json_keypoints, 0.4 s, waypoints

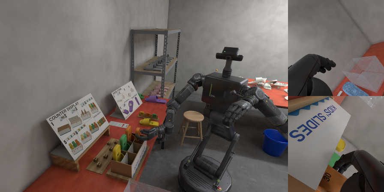R 714 -236 164, 51 -86 -2, 86 51 -1, 44, tips 16 17 124, 23 77 125, 6 76 125, -10 38 59, -22 42 51. L 531 256 425, 57 -6 -82, -82 9 -57, 96, tips 15 12 123, 21 -106 124, 4 -106 125, -13 -107 122, -28 -104 102. Base. Camera 1338 489 867, -62 -67 -40, -74 67 2
{"right": {"points": [652.6, -132.7, 165.9, 686.3, -252.2, 163.9, 741.3, -219.5, 163.1], "thumb": [15.9, 17.2, 124.1], "index": [23.2, 76.5, 125.2], "middle": [6.3, 75.9, 125.3], "ring": [-9.8, 37.7, 58.5], "little": [-21.6, 41.5, 51.0]}, "left": {"points": [463.1, 263.3, 523.8, 484.1, 261.2, 392.2, 578.7, 251.1, 458.6], "thumb": [15.1, 12.0, 123.1], "index": [21.1, -105.7, 124.2], "middle": [4.0, -106.2, 125.3], "ring": [-12.5, -106.9, 121.5], "little": [-28.1, -104.4, 102.2]}, "base": [0.0, 0.0, 0.000]}

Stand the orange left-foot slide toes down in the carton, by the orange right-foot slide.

{"right": {"points": [652.8, -132.6, 161.6, 693.0, -248.3, 159.5, 735.4, -223.0, 158.9], "thumb": [17.5, 45.2, 117.1], "index": [22.4, 62.4, 122.3], "middle": [6.0, 63.8, 122.2], "ring": [-9.9, 37.7, 58.7], "little": [-21.3, 41.5, 50.9]}, "left": {"points": [463.1, 263.4, 523.8, 484.1, 261.3, 392.2, 578.7, 251.3, 458.5]}}
